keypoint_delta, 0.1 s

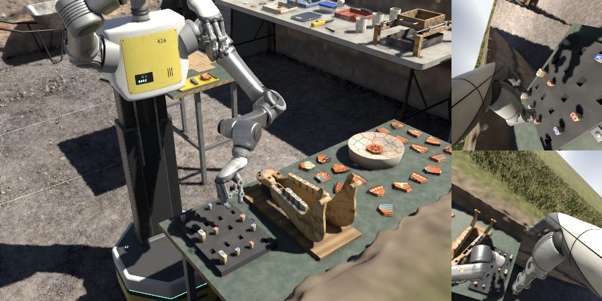R -57 451 1336, 0 100 0, 48 0 -88, 104, tips 9 -10 133, 25 112 135, 7 113 135, -11 113 131. L -18 937 1220, 22 91 -36, 85 0 52, 17, tips 15 -28 134, 17 -74 136, 7 -47 80, -11 -43 71. Base. Camera 1055, -2 52 85, 100 5 0

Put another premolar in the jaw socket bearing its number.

R500500499 L449514479498500499506500502t500500500i500500500m500500500r500500500 B500500500
